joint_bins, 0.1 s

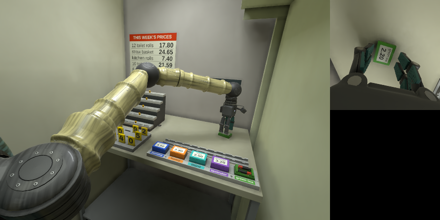R joints 113 25 -82 74 64 -80 52, 481 -951 888, -1 0 -100, -54 84 0, 66. Torso joints 467. Camera -212 -368 1249, 92 -26 -30, -26 -96 4

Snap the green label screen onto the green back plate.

127 129 130 127 128 129 128 149 128
